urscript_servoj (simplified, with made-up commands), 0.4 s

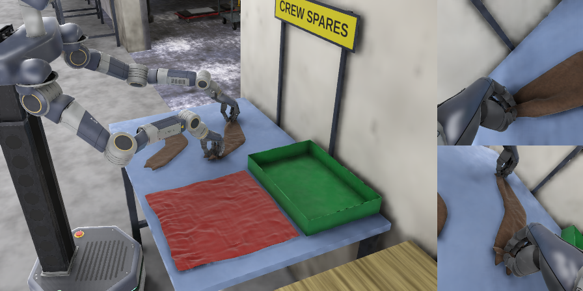R joints 15 59 -75 59 57 -48 -2, 613 3 814, 1 1 -100, 73 68 1, 2, tips 16 41 121, 21 56 124, 4 59 124, -12 58 122, -28 59 109. L joints 29 61 -60 41 37 -49 20, 712 304 814, 1 0 -100, -99 -16 -1, 3, tips 16 -40 121, 21 -56 124, 4 -61 124, -12 -58 122, -28 -61 109. Torso joints 570. Base. Camera 604 -1459 1724, 2 86 -51, 100 -4 -2
right: servoj([0.2693, 1.0293, -1.3094, 1.0361, 1.0003, -0.8394, -0.0395])
right: rq_move(251)
right: set_thumb([0.016, 0.041, 0.121])
right: set_index([0.021, 0.056, 0.124])
right: set_middle([0.004, 0.059, 0.124])
right: set_ring([-0.012, 0.058, 0.122])
right: set_little([-0.028, 0.059, 0.109])
left: servoj([0.4996, 1.0568, -1.0507, 0.7154, 0.6481, -0.8538, 0.3525])
left: rq_move(247)
left: set_thumb([0.016, -0.040, 0.121])
left: set_index([0.021, -0.056, 0.124])
left: set_middle([0.004, -0.061, 0.124])
left: set_ring([-0.012, -0.058, 0.122])
left: set_little([-0.028, -0.061, 0.109])
set_torso([0.570])
set_base([0.000, 0.000, 0.0000])

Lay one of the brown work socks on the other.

right: servoj([0.2859, 1.0630, -1.3000, 1.0913, 1.0016, -0.9047, -0.0067])
right: rq_move(255)
right: set_thumb([0.018, 0.060, 0.113])
right: set_index([0.020, 0.044, 0.119])
right: set_middle([0.004, 0.052, 0.122])
right: set_ring([-0.012, 0.054, 0.122])
right: set_little([-0.028, 0.056, 0.109])
left: servoj([0.5299, 1.0900, -1.0760, 0.7815, 0.6711, -0.9217, 0.3749])
left: rq_move(255)
left: set_thumb([0.018, -0.059, 0.113])
left: set_index([0.020, -0.044, 0.119])
left: set_middle([0.004, -0.054, 0.122])
left: set_ring([-0.012, -0.054, 0.122])
left: set_little([-0.028, -0.057, 0.109])
set_base([0.000, 0.000, 0.0001])
